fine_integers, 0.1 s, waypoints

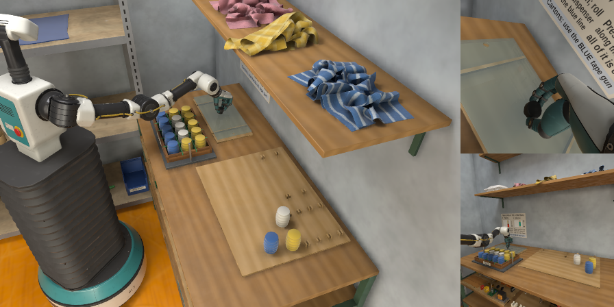R 711 -412 51, 0 0 -100, 99 -15 0, 24, tips 15 23 124, 26 63 126, 7 61 125, -9 41 57, -20 38 54. Base. Camera -614 -1285 1116, 64 40 -65, 53 -85 0
71093,-41204,5075,-23823,-20467,-22,2441,1516,2297,12411,2556,6339,12601,665,6137,12488,-948,4128,5702,-2034,3798,5382,0,0,0

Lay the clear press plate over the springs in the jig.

70869,-41140,9766,-23795,-20483,0,1039,1885,5839,11022,2116,4504,11961,575,4813,11876,-963,4142,5652,-2012,3757,5395,65,36,-2
